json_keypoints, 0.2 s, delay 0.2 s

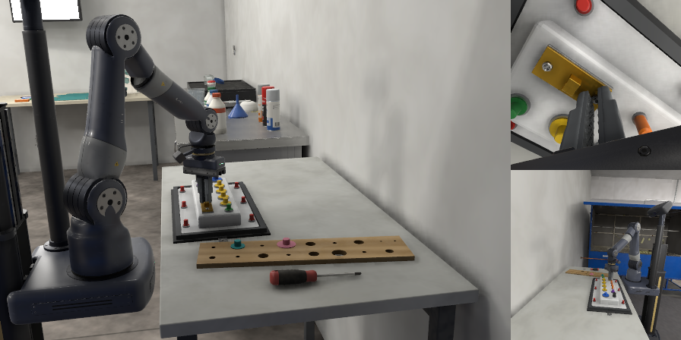R 326 214 72, 0 -1 -100, -80 61 0, 8. Base. Camera 237 -1196 531, 16 95 -26, 99 -17 -3
{"arm": {"points": [326.3, 214.7, 192.4, 336.9, 205.5, 72.4, 314.8, 222.3, 72.4]}, "base": [0.0, 0.0, 0.000]}

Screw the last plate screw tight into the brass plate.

{"arm": {"points": [326.2, 214.8, 193.1, 342.6, 200.9, 73.1, 308.6, 226.9, 73.1]}, "base": [0.2, 0.2, 0.000]}
